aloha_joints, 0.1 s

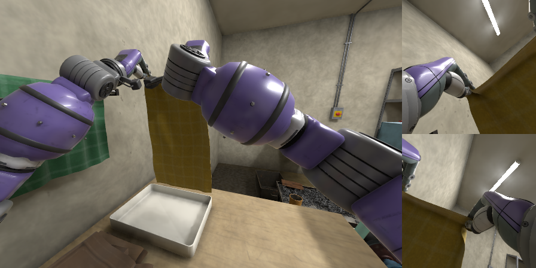R joints 136 9 -64 85 -9 -79 64, 659 13 576, 96 -13 -24, 23 -3 97, 0, tips 14 45 122, 17 55 125, 3 52 124, -13 49 122. L joints 120 34 -38 85 19 -40 38, 715 190 577, 96 -13 -24, -24 3 -97, 0, tips 9 -44 123, 21 -45 124, 3 -54 128, -12 -47 122. Torso joints 331. Base. Head 0 12. Camera 205 0 466, 98 0 -20, 0 -100 0
[2.102, 0.588, -0.670, 1.480, 0.323, -0.695, 0.672, 0.00, 0.009, -0.044, 0.123, 0.021, -0.045, 0.124, 0.003, -0.054, 0.128, -0.012, -0.047, 0.122, 2.371, 0.165, -1.118, 1.492, -0.150, -1.377, 1.114, 0.00, 0.014, 0.045, 0.122, 0.017, 0.055, 0.125, 0.003, 0.052, 0.124, -0.013, 0.049, 0.122, 0.331, 0.000, 0.000, 0.000, 0.001, 0.202]

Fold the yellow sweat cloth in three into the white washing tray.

[2.102, 0.588, -0.670, 1.481, 0.324, -0.695, 0.672, 0.00, 0.019, -0.074, 0.108, 0.019, -0.030, 0.116, 0.005, -0.041, 0.120, -0.012, -0.048, 0.122, 2.372, 0.165, -1.118, 1.493, -0.149, -1.379, 1.113, 0.00, 0.019, 0.066, 0.111, 0.020, 0.036, 0.117, 0.004, 0.046, 0.121, -0.013, 0.049, 0.122, 0.331, 0.000, 0.000, 0.000, 0.001, 0.202]
